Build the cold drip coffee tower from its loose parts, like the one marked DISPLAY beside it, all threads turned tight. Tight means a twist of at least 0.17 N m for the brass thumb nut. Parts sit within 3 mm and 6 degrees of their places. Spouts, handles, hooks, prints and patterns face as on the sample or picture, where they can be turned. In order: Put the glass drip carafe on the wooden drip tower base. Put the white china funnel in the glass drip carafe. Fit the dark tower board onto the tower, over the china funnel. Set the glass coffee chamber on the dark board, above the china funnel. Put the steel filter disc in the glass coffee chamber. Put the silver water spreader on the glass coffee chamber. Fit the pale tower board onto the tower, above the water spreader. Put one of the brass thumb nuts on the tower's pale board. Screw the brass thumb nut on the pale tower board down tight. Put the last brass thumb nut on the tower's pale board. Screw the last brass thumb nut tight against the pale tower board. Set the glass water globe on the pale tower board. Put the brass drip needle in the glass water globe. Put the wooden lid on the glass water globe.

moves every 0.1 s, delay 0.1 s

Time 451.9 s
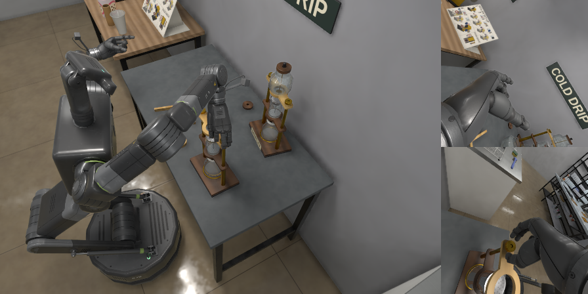C553 R503702411500600500518500402037t515521625i524573626m507573625r490540566l478539560e462649367 L397695543599490488488493401067t515510624i515401625m506456574r490460566l478462560e347774499

R506479493501492495500t500483500i500516500m500516500e487486493 L530515508503515509500t500497500
R510490488502487492500t500482500i500517500m500517500e490489479 L534516506504516510500i500501500
R513497484503484490500t500483500i500516500m500516500 L538518502505516511500
R513498485504483490500 L540518498505515511500t500500499
R511499486505483490500 L542520495506513511500t500497500
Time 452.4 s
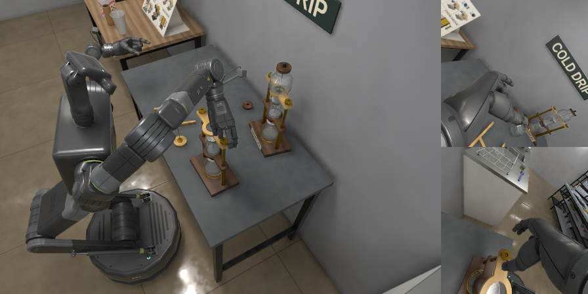C553 R507694407509600503533500406084t514497625i524597626m507596626r490540566l478539560e457643361 L413704546592506462463495407057t515503625i515406625m506456574r490460566l478462560e347770507

R510499486505483491500 L544522492507513512500i500504500l500499499
R510499485506483491500 L546523488509512512500t500491501i500511501m500500498r500500498l501499498
R510500485506483491500e499510457 L548523485509511512500t500500499i500501500m500501500r500501500l501500500
R510500484507483492500e502517455 L548523482510510511500t500501500i500496500r500500501
R510500484507483492500e501520455 L548522480510509511500t500503499m500500501r500500501l500500501
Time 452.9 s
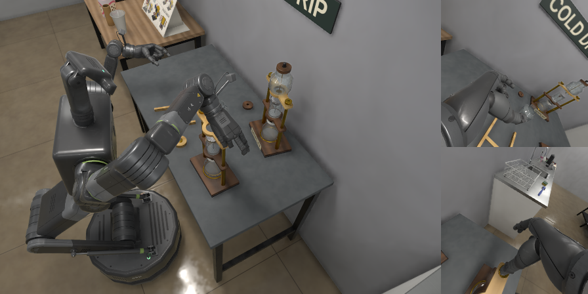C553 R513693401522596517560500420094t515492624i524601626m507601626r490540566l478539560e455644342 L435717541578530445444496418047t515497625i515413626m506456573r490460565l479461559e349765515

R510500484507483492500e499523455 L548522478510507511500
R510501484508483493500e500530455 L548522477510506510500
R510501483509483494500e498533455 L548521476509505509500
R510501481509483494500 L548520475509504508500
R510500481509483494500 L548519475509503508500e527480525
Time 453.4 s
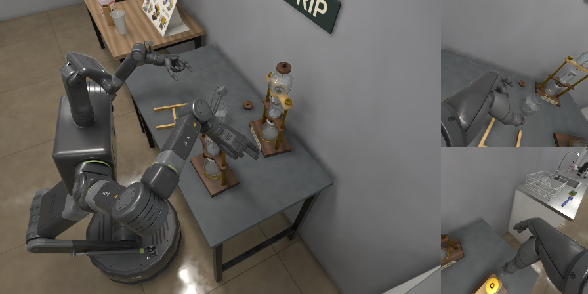C553 R518694395526589536581500441094t515492624i524601626m507601626r490540566l478539560e455657319 L458730531563552442433498426053t515500624i515407626m506456574r490460566l479461560e354757527

R510501481509483495500 L547520475509502507500e534481523
R510501482510483496500 L547519475509501507500e540483520
R510501481510483496500 L546518475508501506500e546489513
R510501481511484497500 L542514478507500505500
R510501481510484497500 L535511482505500504500
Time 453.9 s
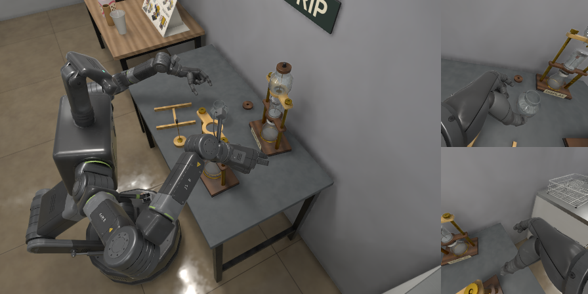C553 R523694386519580557595500468094t515492624i524601626m507601626r490540566l478539560e449673301 L482741519551568448430499429053t515500624i515407626m506456574r490460566l479461560e372749538

R508500483509486498500 L525507487504499503500
R506499487507490498500 L516505491
R502498493504494499500 L507502495
L502500498500500500500
L499498500
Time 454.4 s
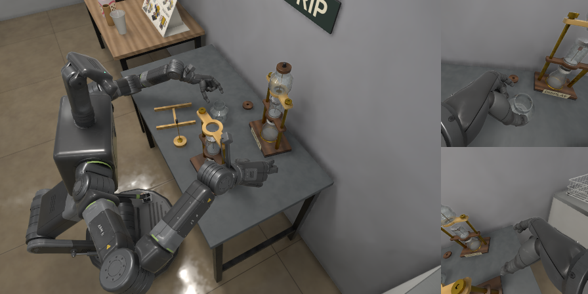C553 R527694380508571570599500488094t515492624i524601626m507601626r490540566l478539560e445683294 L494746513548574453430500428053t515500624i515407626m506456574r490460566l479461560e386750536

hold
hold
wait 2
R497499502 L499498500
L498498500
hold
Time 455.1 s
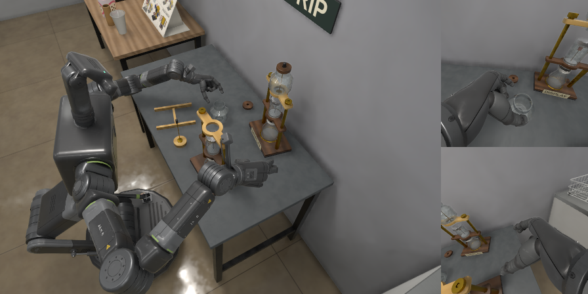C553 R527694380508571570599500489094t515492624i524601626m507601626r490540566l478539560e445683294 L494746513548574453430500429053t515500624i515407626m506456574r490460566l479461560e386750536

hold
hold
L501502499
L503507497
L505512495
L507516494
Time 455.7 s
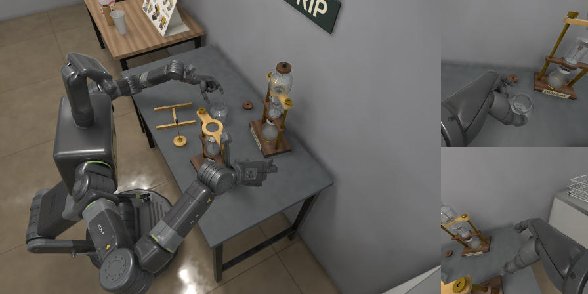C553 R527694380508571570599500489094t515492624i524601626m507601626r490540566l478539560e446683294 L494747512548574453430500429053t515500624i515407626m506456574r490460566l479461560e387751535

L507516493
L506515493t500496500i500501500
L504512494t500494500i500504500
L503509496t500494500
L502504498t500494500i500504500
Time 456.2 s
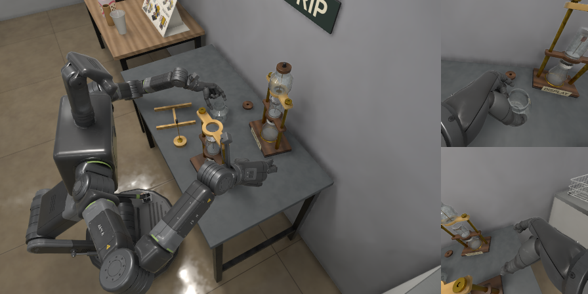C553 R527694380508571570599500489094t515492624i524601626m507601626r490540566l478539560e446683294 L498755509548574453430500429049t515496624i515408626m506456574r490460566l479461560e388755532

L500501499501500500500t500495500i500504500
Lt500495500
Lt500495500i500504500
Lt500496500i500504500
Lt500497500i500504500
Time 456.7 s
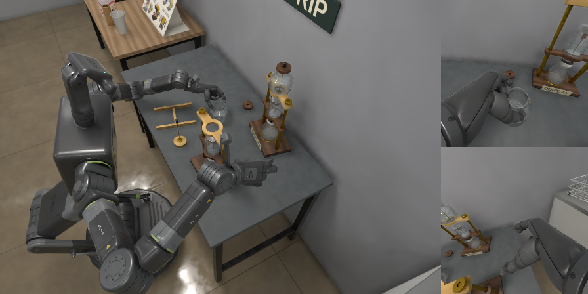C553 R527694380508571570599500489094t515492624i524601626m507601626r490540566l478539560e445683294 L498756508548574453430500429038t515489624i515414626m506456574r490460566l479461560e388756531

Lt500497500i500504500
Lt500502500i500504500
Lt500502500i500504500
Lt500496500i500504500
Lt501483498i501515498m500500498r500500498l500500498
Lt502473495i502525495m500500497r500500497
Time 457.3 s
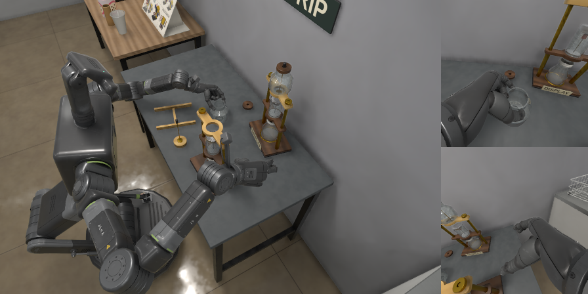C553 R527694380508571570599500489094t515492624i524601626m507601626r490540566l478539560e445683294 L498756509548574453430500429034t515487624i515420626m506456574r490460566l479461560e388756531

Lt502471494i503528493m500500497r500500497l501500497
L499495500t502470493i503530492m500500497r500500497
L499489501m500500497r500500497l501499497
L500480499m500500497r500500497
L500470496t504470493m500500497r500500497l500500498
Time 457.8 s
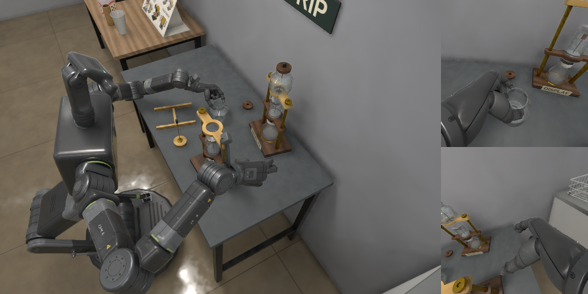C553 R527694380508571570599500489094t515492624i524601626m507601626r490540566l478539560e446683294 L498755509548574453430500429031t513485624i514422625m506456569r490460561l479460556e389756532

L500461490500502499500m501500497r500500497l500500498
L502455482500505499500
L503452476500507500500m500500497r500499498l500499498
L504450473500507500500
L504449473500507500500
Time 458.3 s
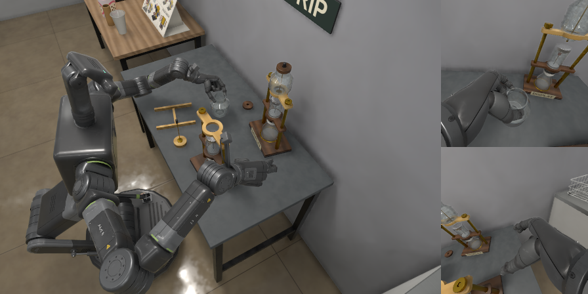C553 R527694380508571570599500489094t515492624i524601626m507601626r490540566l478539560e445683294 L500735501545574450426500433031t513485624i514422625m506456565r490459558l479460553e400750533

L504448473500507500500m500499498r499499499l500499499
L503449472500508500500
L503449472500508500500
L503449472500508499500i505529493r500499499
L503448472500507499500
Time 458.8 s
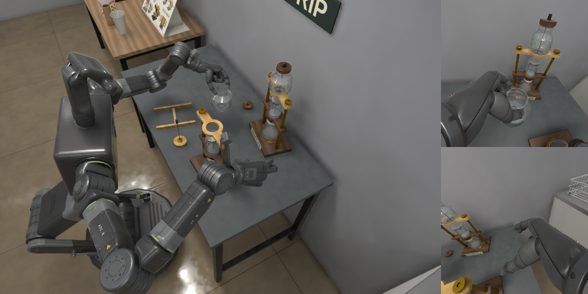C553 R527694380508571570599500489094t515492624i524601626m507601626r490540566l478539560e445683294 L502711487538575445418500443032t514485624i514422625m506455562r490458557l478458552e420738530

L502449471500507499500
L501449470500508500500
L500451469500508500500e527461484
L499453467500508500500e520456489
L496457463499508499500e517458488
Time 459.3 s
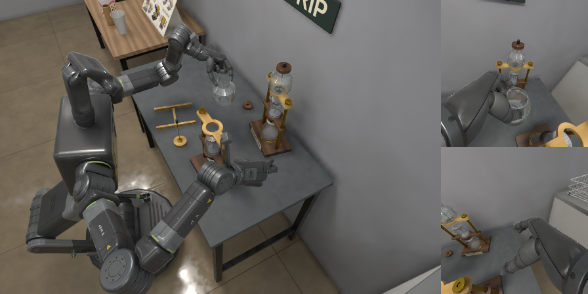C553 R527694380508571570599500489094t515492624i524601626m507601626r490540566l478539560e445683294 L503687471530575441411500455032t513485624i516422625m506455562r490458556l478458551e437720522

L494461460499508499500e515460486
L492468457500507499500e513465485
L490475455500507500500e513472481
L487486455500506500500t506470493r500499500e513483479
L486494458499505500500
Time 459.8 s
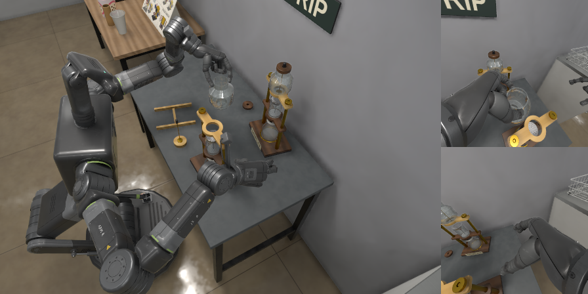C553 R527694380508571570599500489094t515492624i524601626m507601626r490540566l478539560e445683294 L500672449522575437406500467032t513485624i516422625m506455562r490458556l478458551e445701514

L485501463499504499500e508495486
L486505469500503499500e503494494
L488507476500502500500e501495498
L490507483500502500500
L493504490
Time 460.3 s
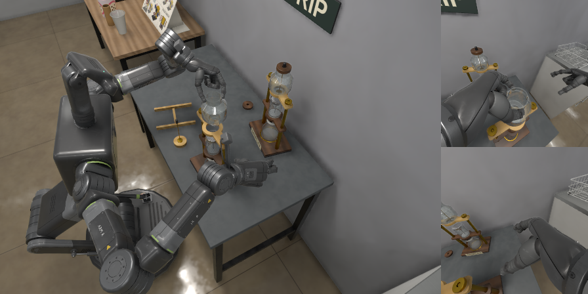C553 R527694380508571570599500489094t515492624i524601626m507601626r490540566l478539560e445683294 L494674432519575436404501472032t515485624i516422625m506455562r490457556l478458551e448697508

hold
hold
L498498502
hold
hold
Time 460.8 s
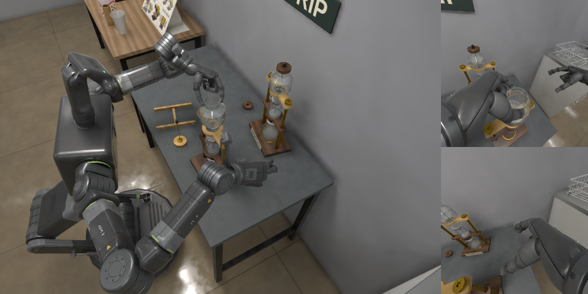C553 R527694380508571570599500489094t515492624i524601626m507601626r490540566l478539560e445683294 L493675430519575436404501473032t515485624i516422625m506455562r490457556l478458551e449698507

hold
hold
hold
L498497502
hold
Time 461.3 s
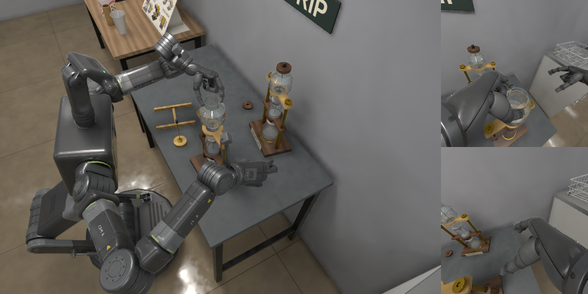C553 R527694380508571570599500489094t515492624i524601626m507601626r490540566l478539560e445683294 L493675430519575436404501473032t515485624i516422625m506455562r490457556l478458551e449698507

hold
hold
L498501502500500501500
L498504503
L499506502499500501500
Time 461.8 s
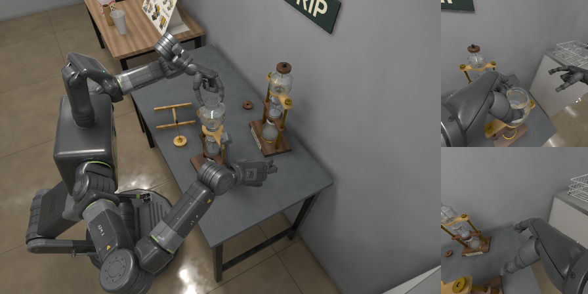C553 R527694380508571570599500489094t515492624i524601626m507601626r490540566l478539560e445683294 L493676431518575436404500473032t515485624i516422625m506455562r490457556l478458551e449698508

L499506502
L498506501
L498505501
L498502501
hold
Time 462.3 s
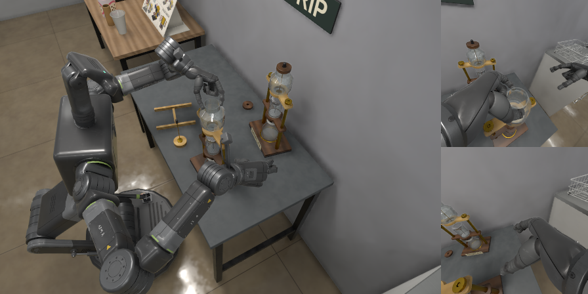C553 R527694380508571570599500489094t515492624i524601626m507601626r490540566l478539560e445683294 L493680431518574435404499473032t515485624i516422625m506455562r490457556l478458551e448701509

hold
L498500501t505470493i502529493
L498502501
L499505501
L499505501
L498505501
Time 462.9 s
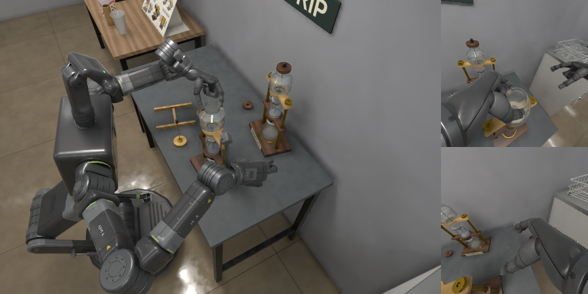C553 R527694380508571570599500489094t515492624i524601626m507601626r490540566l478539560e445683294 L493682431518574435404500473032t515485624i513422625m506455562r490457556l478458551e448703509

L498504501t503477496i503522496
Lt501492499i501508499
Lt500501500i500499500
Lt500501500i500499500
Lt500501500i500498500
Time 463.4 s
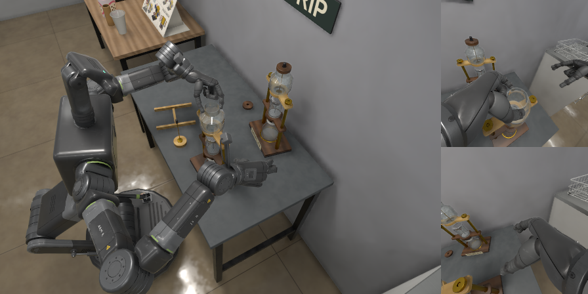C553 R527694380508571570599500489094t515492624i524601626m507601626r490540566l478539560e445683294 L492684431518574435404500473034t515487624i513421625m506455562r490457556l478458551e448705510

Lt500501500i500498500
Lt500505500i500494500m500501502r500501501l500501501
Lt500509500i501493500m500501506r500502504l500502504
Lt500506500m500502507r500501503l500501503
Lm500501507r500501506l501502503
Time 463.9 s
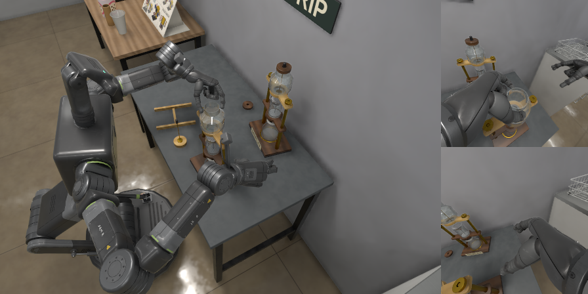C553 R527694380508571570599500489094t515492624i524601626m507601626r490540566l478539560e445683294 L493684431518574435404499473042t515492625i513414625m506456565r490458558l478459553e448705510

Lt500499500m500500506r500501505l501501504
Li501500500r500501505l501501504
Lr500500502
Lm500500501r500500502
Lm500500501l500500501
hold
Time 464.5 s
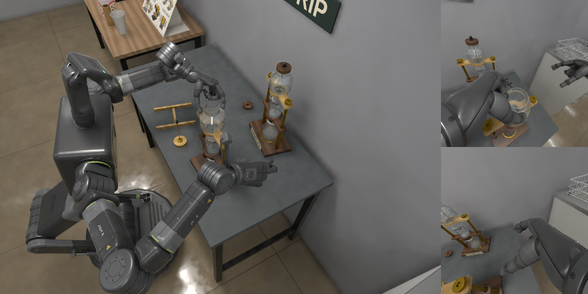C553 R527694380508571570599500489094t515492624i524601626m507601626r490540566l478539560e445683294 L493684431518574435404499473045t515494625i515412625m506457574r490460566l479461559e448705510

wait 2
Rt500499500i497502499m499486499
Rt500498500i494503499m498458484
Rt501496499i493504498m499447461
Ri494503499m501462454
Rm501484466
hold
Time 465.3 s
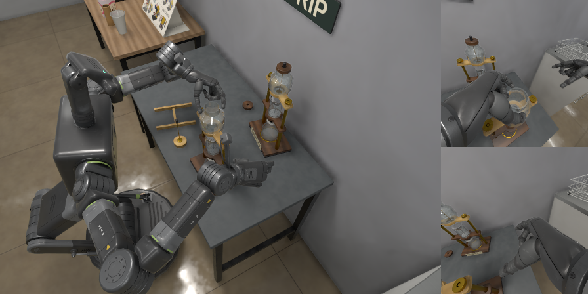C553 R527694380508571570599500489072t515489623i517605624m505547590r490540566l478539560e445683294 L493684431518574435404499473045t515494625i515412625m506457574r490460566l479461559e448705510

Rm500499495
hold
R497497503t500505501i500495501 L498496503
R493494508499499500500t500511501i500489501 L497492507
R487488514498498500500t500512501i500488500 L495486512t500505500i500495500
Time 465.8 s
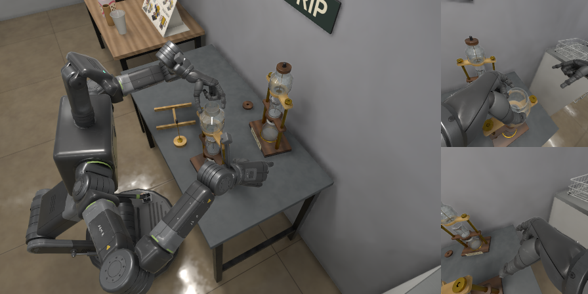C553 R527694380508571570599500489069t515489623i515602625m506544574r490540566l478539560e445683294 L493684431518574435404499473045t515494625i515412625m506457574r490460566l479461559e448704510

R481481521498497500500t500513500 L493481518
R475476528498496500500t500512500i500492499e504483509 L493484525500499500500
R469473533497495500500t500512500i500489500e504477512 L494496533500497500500
R466470536497494500500t500513500i500487500e504475514 L498508541499495500500
R465471537497493500500t500511500i500488500e505476516 L501517546499494500500
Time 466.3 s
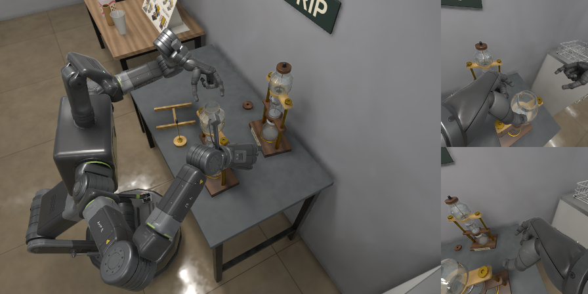C553 R517686391504573568600500494040t515509624i515585625m506544574r490540566l478539560e447676298 L490678441519574436404499471052t515499625i515408625m506457574r490460566l479461559e444702515

R464473538497492500500t500510500i500489500e505476518 L506523547499494500500
R463475538497492500500t500508500i500496500e505476519 L511525546499493499500
R462478539498492500500t500502500i500496500e505476521 L515527544499493499500
R461481540498492500500t500503500e505475523 L518527543499492499500
R462487542497492500500t500502499i500496499l501500499e505476525 L520527542499493499500
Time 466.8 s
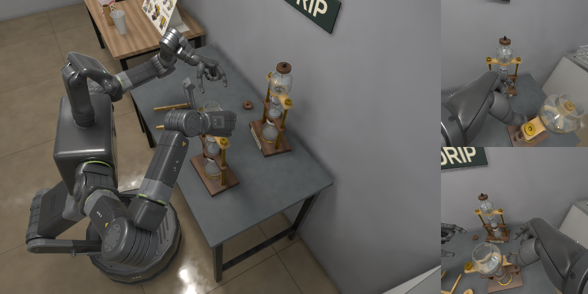C553 R499673409496577564600500507020t515523624i515572625m506544574r490540566l478539560e449664307 L495689464527573437408500461052t515499625i515408625m506457574r490460566l479461559e432714528

R462492543497491500500t500510498i501490498m500500498r500500498l501501498e505477527 L522526542499493499500
R464499543498492500500t500502500i500498500m500500499r499500500l501500500e505479528 L523525541499493499500
R464504542498492499500t501508499i501493499m500500498r500500499l500500499e505480529 L524523540499493499500
R466511541498493499500t500496501i499505501m500500501r500500501l500500501e505482529 L522521536499494499500
R468519539498494499500 L519518531500495500500
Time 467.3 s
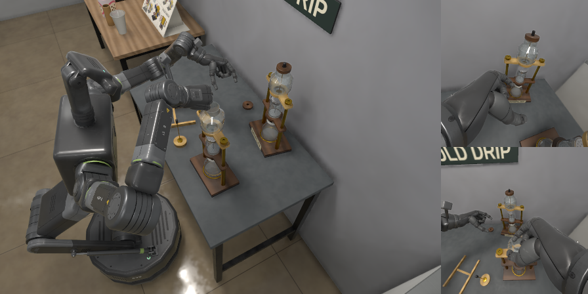C553 R480671431487580559598500521011t516528624i516565625m506543573r490540565l479539559e452652321 L507703485535571439413500450052t515499625i515408625m506457574r490460566l479461559e422724534

R470526537498495500500m500500502 L516514524500497500500
R473530534498496500500 L511509515500498499500
R476535531498497500500e504489533 L506505508
R478540529498498499500
R480543526499498499500 L500498500500499500500
